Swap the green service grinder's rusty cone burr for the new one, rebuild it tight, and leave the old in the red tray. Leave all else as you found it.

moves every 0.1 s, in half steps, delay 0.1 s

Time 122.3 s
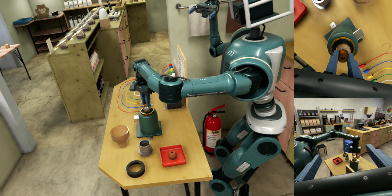C531 R563571578448506415416479550110e600642623 L478660500499600500448499586022e508603430

L504500499498606499500
L504500499500606500500
L504500499498604499500
L504500499498604499500
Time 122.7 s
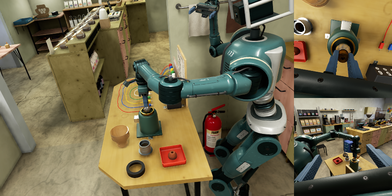C531 R563571578448506415416479550110e600642623 L478660500499600501514499599022e508604430

L504500499498606501500e500500500
L503500497498606501500
L503500497498604501500
L503500497498604501500
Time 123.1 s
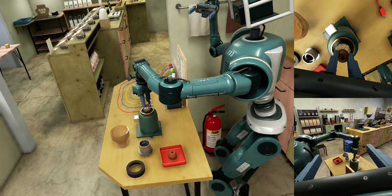C531 R563571578448506415416479550110e600642623 L478660500500600501580500560022e508604430

L503500497498606501500
L503500497498606501500
L501500498498604501500e501496498
L501500498498604501500
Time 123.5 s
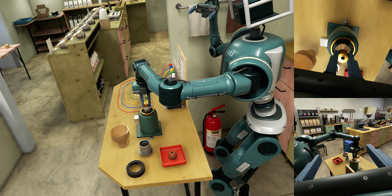C531 R563571578448506415416479550110e600642623 L478660500500600501599500486022e508606430

L501500498498604501500
L501500498498606501500
L501500498498606501500
L501500498500604500500
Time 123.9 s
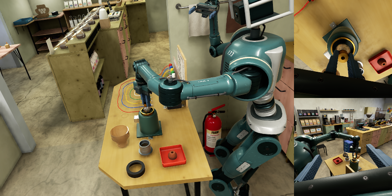C531 R563571578448506415416479550110e600642623 L479660500500600500552500415022e508606430

L501500498500604500500
L501502498500606500500
L501502498500606500500e500496500
L501502498500604500500
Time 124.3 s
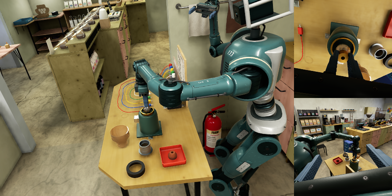C531 R563571578448506415416479550110e600642623 L479660500500600500487500401022e508607430

L502502499500592500500
L502500499500574500500
L502500499500546500500
L502500499500518500500
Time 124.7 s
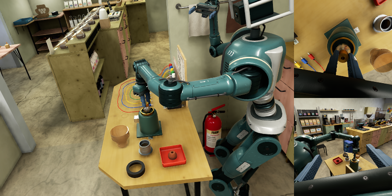C531 R563571578448506415416479550110e600642623 L479660500500600500425500434022e508607430

hold
hold
L502500499500500500510
hold
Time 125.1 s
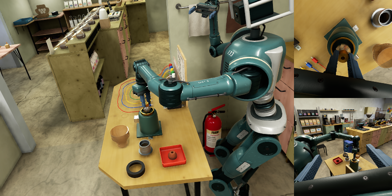C531 R563571578448506415416479550110e600642623 L479660500500600500422500437022e508607430

hold
hold
L498502501500490500500
L498500501500464500500
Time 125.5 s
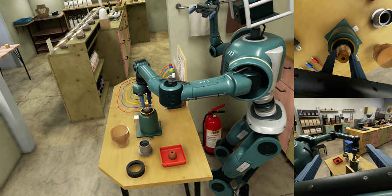C531 R563571578448506415416479550110e600642623 L479660500500600500423500436032e508607430

L500500500500438500500
L500500500500414500500
L500500500500402500500
L500500500501398502500
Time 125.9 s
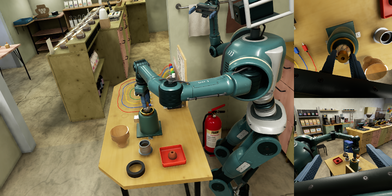C531 R564571578448506415416479550110e600642623 L479660500500600500464500407032e508607430

L500500500501396502500e501490498
L500500500500394500500
L500500500500396500500
L500500500500396500500
